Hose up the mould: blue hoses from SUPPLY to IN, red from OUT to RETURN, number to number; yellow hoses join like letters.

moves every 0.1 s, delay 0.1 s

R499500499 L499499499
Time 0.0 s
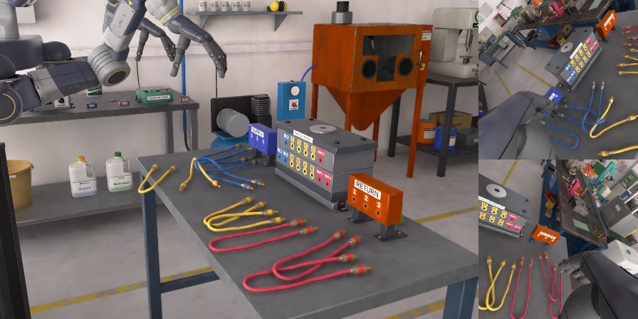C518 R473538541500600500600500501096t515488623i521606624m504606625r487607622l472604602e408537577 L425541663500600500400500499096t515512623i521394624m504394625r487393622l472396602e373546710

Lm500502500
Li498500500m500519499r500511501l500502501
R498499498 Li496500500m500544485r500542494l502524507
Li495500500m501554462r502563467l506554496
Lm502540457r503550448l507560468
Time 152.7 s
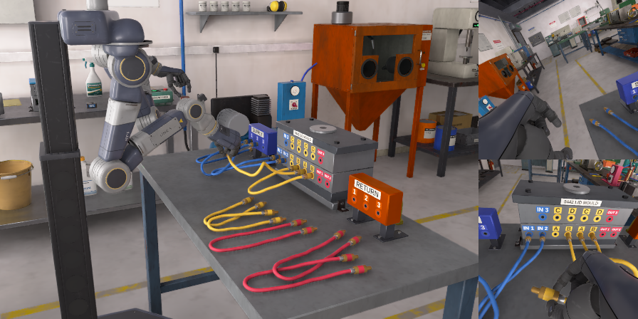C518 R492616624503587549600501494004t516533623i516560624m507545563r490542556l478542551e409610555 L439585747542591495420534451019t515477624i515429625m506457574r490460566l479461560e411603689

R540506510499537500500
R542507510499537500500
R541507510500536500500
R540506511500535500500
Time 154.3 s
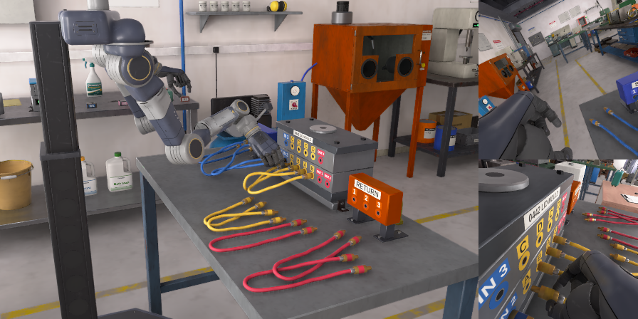C518 R534630635543588519541500409005t516533623i516561625m507546562r490543556l478542551e457601586 L439585747542591495420534451019t515477624i515429625m506457574r490460566l479461560e411603689

hold
hold
R499499498
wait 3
R502498501499501503500
R504498502498501506500
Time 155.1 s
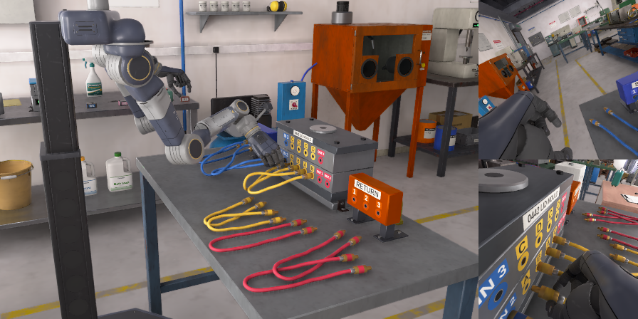C518 R534630635543588519541500409006t516532623i516561625m507546562r490543556l478542551e457601586 L439585747542591495420534451019t515477624i515429625m506457574r490460566l479461560e411603689

R503498501498500504500
hold
hold
hold
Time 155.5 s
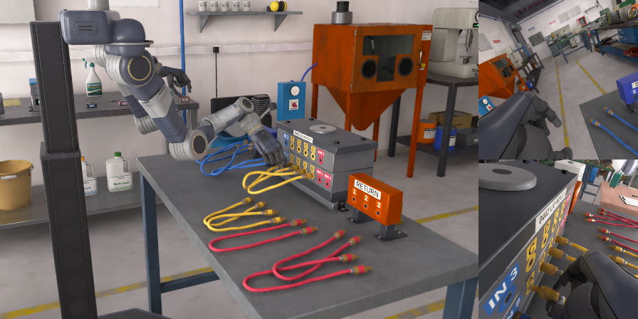C518 R535629636538591517541500409006t516532623i516561625m507546562r490543556l478542551e460599589 L439585747541591495420534451019t515477624i515429625m506457574r490460566l479461560e411603689

R499499499
R500499500500500501500
R503499501
R505499502
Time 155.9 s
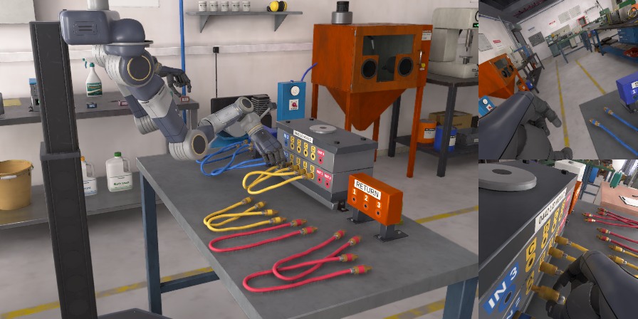C518 R535629636538591517541500409006t516532623i516561625m507546562r490543556l478542551e460599589 L439585747542591495420534451019t515477624i515429625m506457574r490460566l479461560e411603689

R503499501
hold
Rt502510497i501490497m500500501
Rt502509498i501491498
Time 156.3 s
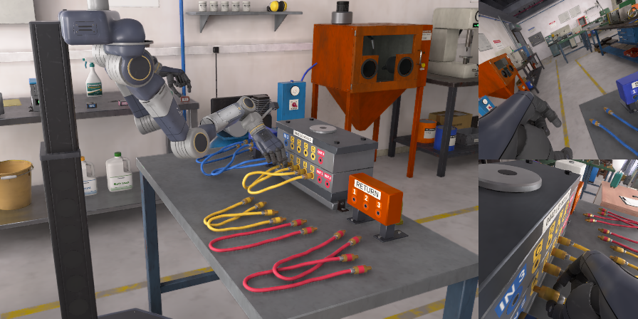C518 R536629637538591517541500409006t516532623i516561625m507546562r490543556l478542551e461598590 L439585747542591495420534451019t515477624i515429625m506457574r490460566l479461560e411603689

hold
R500499499t502510497i502489496
R501498502500502500500t503517494i503483493
R503498504500505500500t503521492i504479491
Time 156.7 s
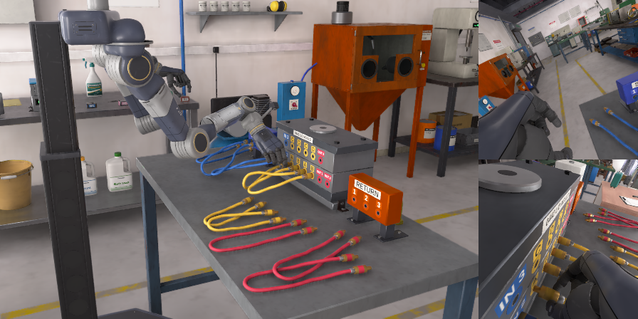C518 R536629637538591517541500409005t516533624i516561625m507545563r490543556l478542551e461598590 L439585747542591495420534451019t515477624i515429625m506457574r490460566l479461560e411603689

R504498505500506500500t504524490i505476489
R505498506501505500500t504527488i505473487
R505497507501505499500t505530487i506470485
R505498507501505499500t506531486i507468484
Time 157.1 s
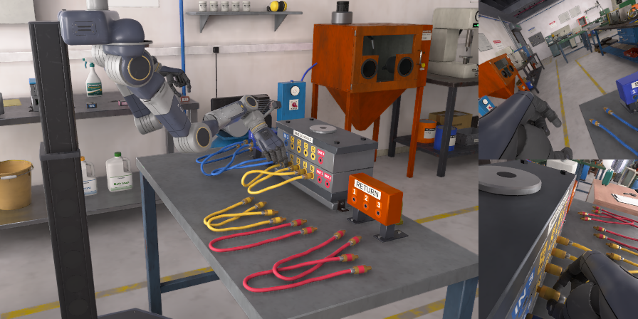C518 R537629638538591513533500406004t516534623i516560625m507546563r490543556l478542551e463594595 L439585746542591495420534451019t515477624i515429625m506457574r490460566l479461560e411603689

R507498508501505499500t506530486i507468483
R508497508501504499500i507467483
R508496508501502499500t505529486i507467483
hold
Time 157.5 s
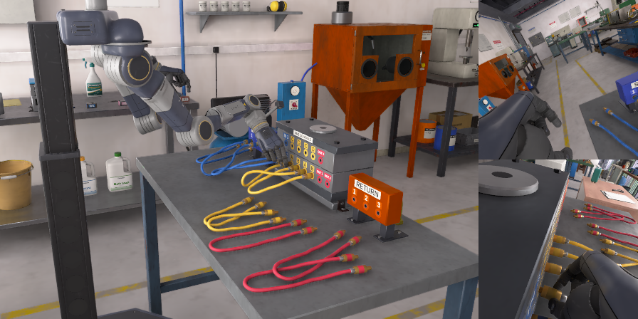C518 R538629639539592509525499403002t513537623i515562625m507546563r490543556l478542551e465590599 L439585746542591495420534451019t515477624i515429625m506457574r490460566l479461560e411603689

R508498505501500499500
R508500505
R507501506
R506501508502499498500
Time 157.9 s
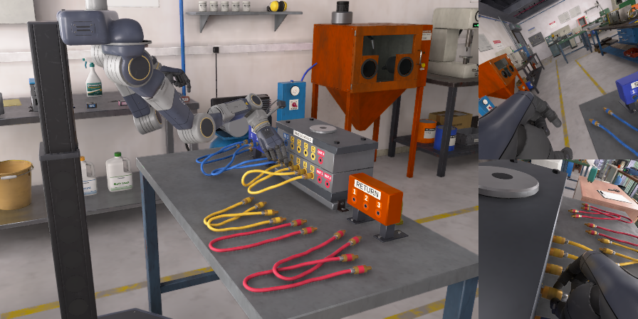C518 R538629639539592508523499403001t511538622i515563625m507546563r490543556l478542551e466588600 L439585746542591495420534451019t515477624i515429625m506457574r490460566l479461560e411603689

R505499509
R505498510502499499500
R506498509
R506498507
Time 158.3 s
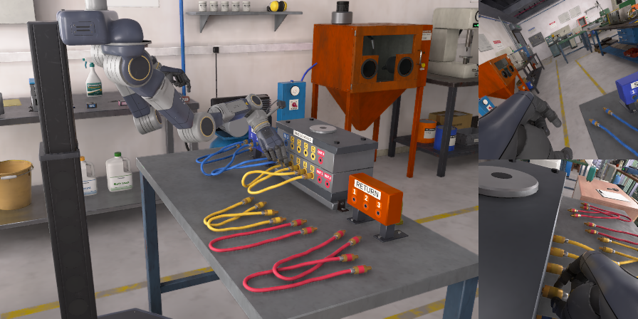C518 R538629640539592508521499402001t511540621i515565625m507546563r490543556l478542551e466588601 L439585746542591495420534451019t515477624i515429625m506457574r490460566l479461560e411603689

hold
hold
hold
R508495506501499499500
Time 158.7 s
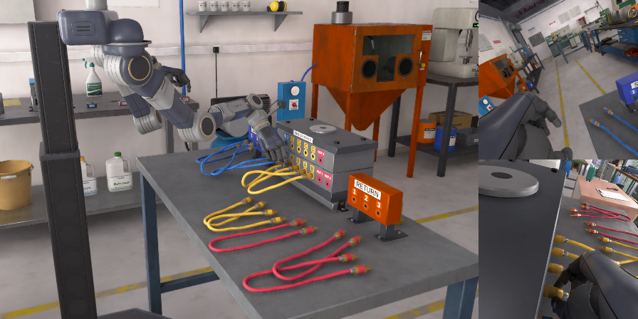C518 R538629640539592508521499402000t511540621i515565625m507546563r490543556l478542551e466588601 L439585746542591495420534451019t515477624i515429625m506457574r490460566l479461560e411603689

R509494504501500499500
R508497503
R507498503
R506500504502500498500
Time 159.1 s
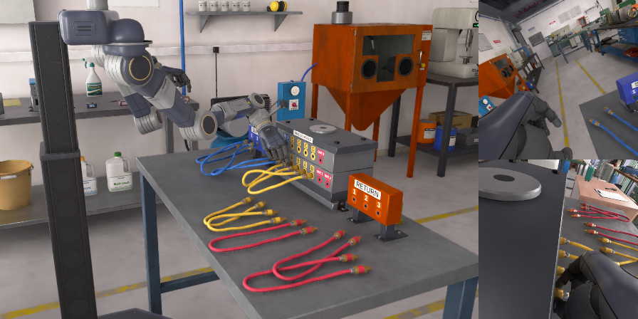C518 R540628640539592507520499402000t510540621i515565625m507546563r490543556l478542551e467587602 L439585746542591495420534451019t515477624i515429625m506457574r490460566l479461560e411603689

R505501506
R505499508
R505497509501499499500
R505497507
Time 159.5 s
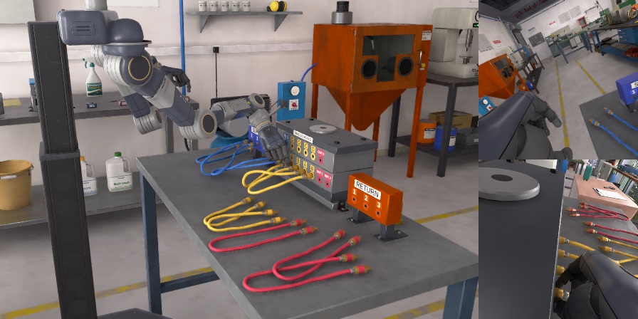C518 R540628640540592507518499402000t510540621i515565626m507546563r490543556l478542551e467586603 L439585746542591495420534451019t515477624i515429625m506457574r490460566l479461560e411603689

R506497506
R506497505
hold
hold
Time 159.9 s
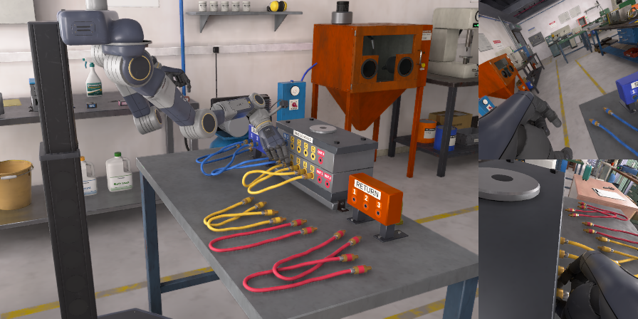C518 R540628640539592506518499402000t510540621i515565626m507546563r490543556l478542551e467586603 L439585746542591495420534451019t515477624i515429625m506457574r490460566l479461560e411603689

hold
R503498503501495498500
R501498500501492498500
R499498498501491499500
R497498497501492499500
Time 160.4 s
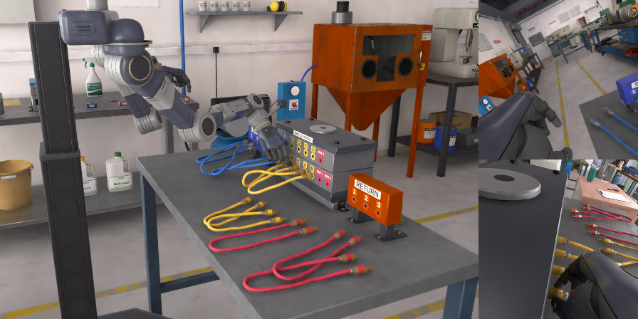C518 R539628640540591509523499403001t511540622i515565625m507546563r490543556l478542551e466589600 L439585746542591495420534451019t515477624i515429625m506457574r490460566l479461560e411603689

R498498498501494499500
R498498499t505527486
hold
hold
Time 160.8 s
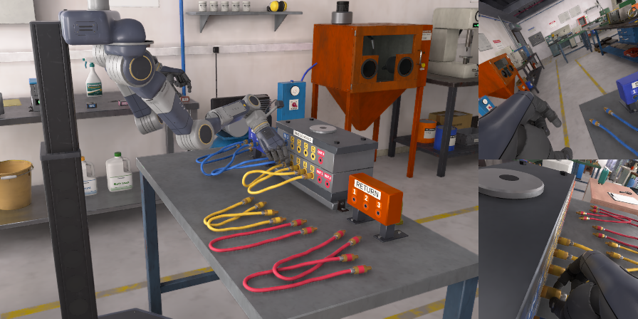C518 R539628639539591513531500405001t513538622i515563625m507546563r490543556l478542551e464593596 L439585747541591495420534451019t515477624i515429625m506457574r490460566l479461560e411603689

Rt503521491i505473489
Rt501508497i502491497
Rt500499500i500501500
Rt500498500i500502500
R499499499t500497500i500502500
Rt500496500i500503500
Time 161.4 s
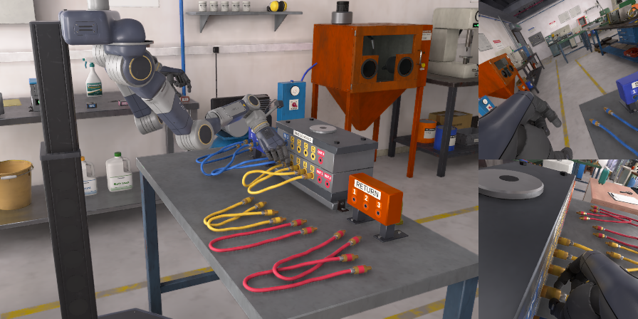C518 R539628639540591513531500405005t513536622i515566626m507546563r490543556l478542551e464593596 L439585747542591495420534451019t515477624i515429625m506457574r490460566l479461560e411603689

Rt501489501i500507499m500499505r500498503l500498504
Ri500506500m500498507r500496505l500499503
Rt501492501i500501500m500498507r500499505l501498506
Rt501496501m499500506r500500503l501500503
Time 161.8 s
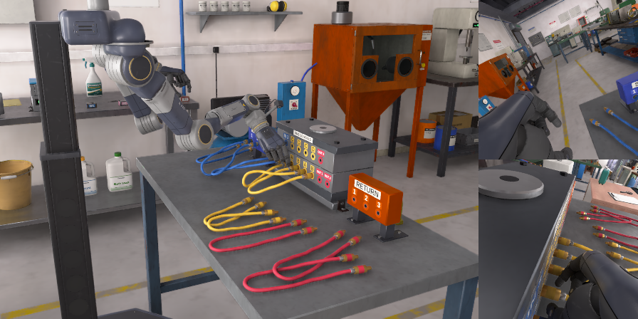C518 R539628639540591513531500405016t514527623i515573625m507544567r490541559l478540553e464593596 L439585747542591495420534451019t515477624i515429625m506457574r490460566l479461560e411603689

R499499498m499500504r500500502l500500503
R497495498r500500502l500500502
R494491496m500500502r500500502
R490486489r500500502
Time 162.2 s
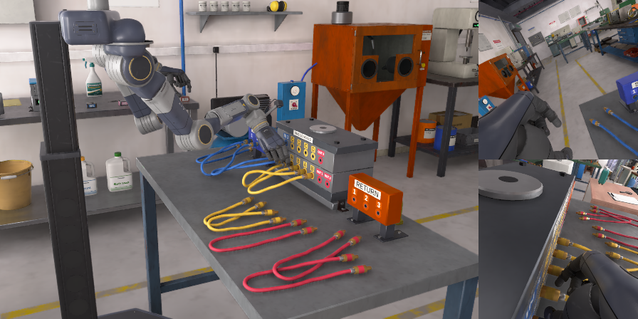C518 R538627639539591513531500405019t515523624i515571625m506543573r490541562l478540557e464593596 L439585747542591495420534451019t515477624i515429625m506457574r490460566l479461560e411603689

R486483480500501500500r500500502l501500501
R483484466500502499500r500500502
R480487453501502498500
R478492443501502498500l500499501e478524462
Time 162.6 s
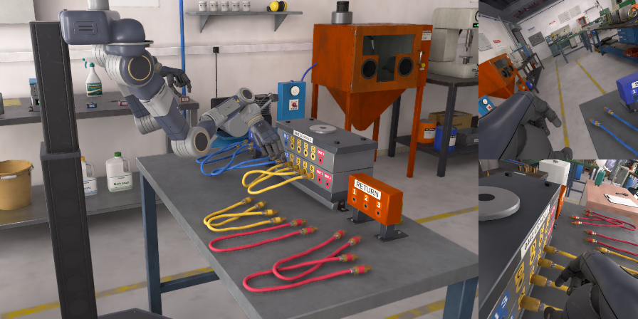C518 R533621630540591512530500405019t515523624i515571625m506543574r490541565l479540559e460598590 L439585747542591495420534451019t515477624i515429625m506457574r490460566l479461560e411603689

R477497439500502498500
R477499439500503498500
R477501440500503498500
R479508444500503499500
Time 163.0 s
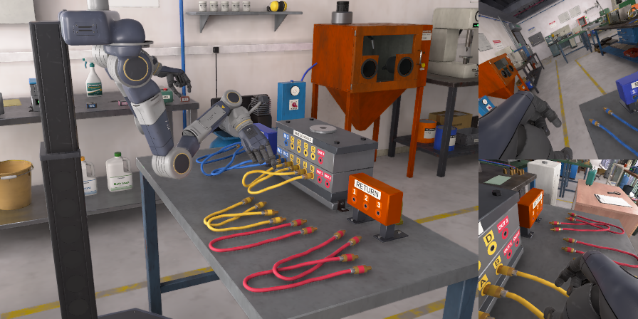C518 R523619605543589513527500404019t515523624i515571625m506543574r490541566l479539560e447608573 L439585746542591495420534451019t515477624i515429625m506457574r490460566l479461560e411603689

R482515449500502499500
R485522457500502498500
R487526466
R490523476500501499500
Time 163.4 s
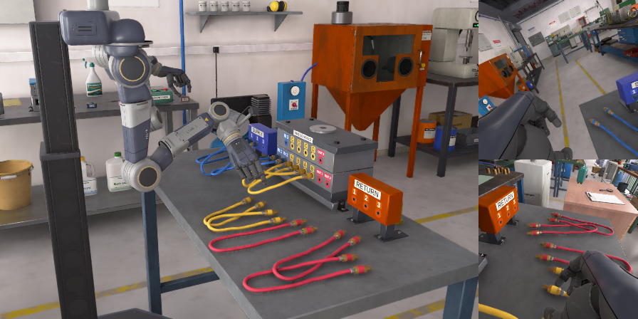C518 R515625582545588512524501403019t515523624i515571625m506543574r490541566l479539560e426612562 L439585746542591495420534451019t515477624i515429625m506457574r490460566l479461560e411603689

R494515485
R497507492
hold
hold
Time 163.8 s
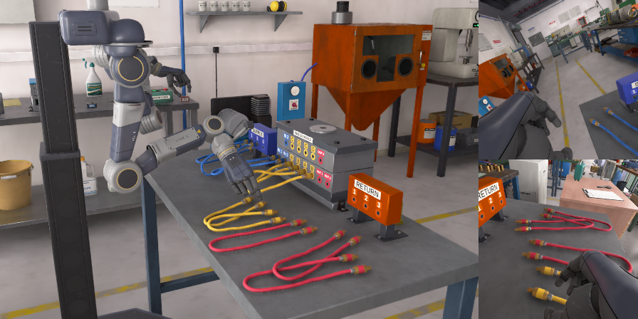C518 R512632575546588511523500403019t515523624i515571625m506543574r490541566l479539560e416611560 L439585747542591495420534451019t515477624i515429625m506457574r490460566l479461560e411603689

hold
hold
R503504498
R508510496
R512517493500499500500
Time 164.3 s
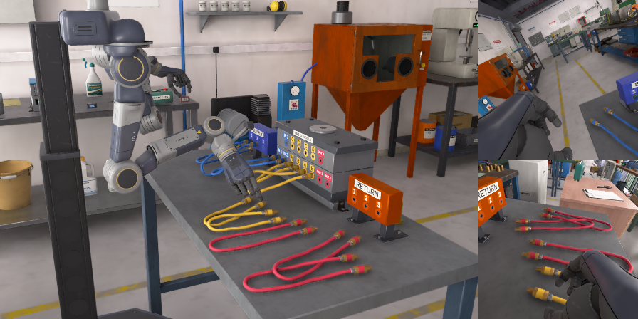C518 R513633575546588511523500403019t515523624i515571625m506543574r490541566l479539560e416611560 L439585747542591495420534451019t515477624i515429625m506457574r490460566l479461560e411603689

R513521492
R510520493500499501500
R505517496
R501512498
